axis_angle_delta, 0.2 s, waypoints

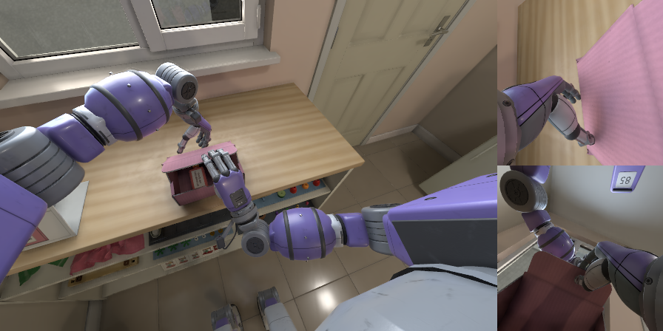R 395 -11 1042, 97 26 3, -3 0 100, 0, tips 16 46 122, 22 60 124, 4 57 125, -13 57 122. L 539 32 951, -14 52 -84, -48 71 52, 78, tips 15 0 124, 21 -93 125, 4 -93 125, -12 -93 122. Base. Head -18 54. Camera 111 -22 1389, 56 -18 -81, -31 -95 0

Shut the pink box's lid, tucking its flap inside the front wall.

right position: 0.4 0.0 -2.0; rotation: 0.24 -0.89 -0.38 8.1; thumb: 0.2 2.7 -1.5; index: -0.2 -1.6 -0.7; middle: 0.0 -1.1 -0.6; ring: 0.2 -0.9 -0.4
left position: 0.0 0.0 0.1; rotation: -0.65 -0.56 0.51 0.6; gripper: 7.9; thumb: 0.0 0.1 0.0; index: 0.0 0.0 0.0; middle: 0.0 0.0 0.0; ring: 0.0 0.0 0.0
base: 0.0 0.0 0.0
